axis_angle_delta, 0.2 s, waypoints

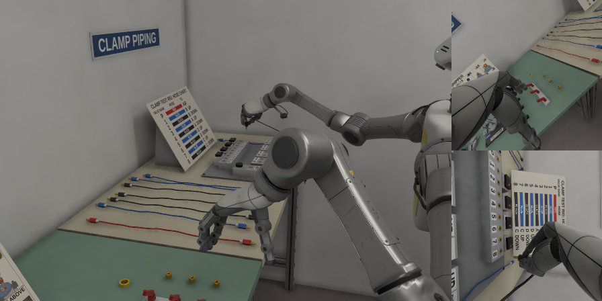R 855 -517 990, 50 -50 -70, 73 68 4, 0, tips 17 40 134, 17 62 135, 7 48 68, -11 46 60. L 404 529 1051, 0 0 -100, -100 0 0, 104, tips 9 10 133, 25 -112 135, 7 -113 135, -11 -113 131. Base. Camera 120 1146 1469, 43 -85 -32, -89 -45 -1

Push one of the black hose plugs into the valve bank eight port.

right position: 1.8 0.3 -2.6; rotation: -0.56 -0.83 -0.01 1.1; thumb: 0.3 3.4 -1.7; index: 0.7 -3.5 -1.9; middle: 0.0 0.0 0.0; ring: 0.0 -0.1 0.1
left position: -0.1 0.0 0.0; rotation: -0.96 -0.25 -0.15 0.1
base: 0.0 0.0 0.0
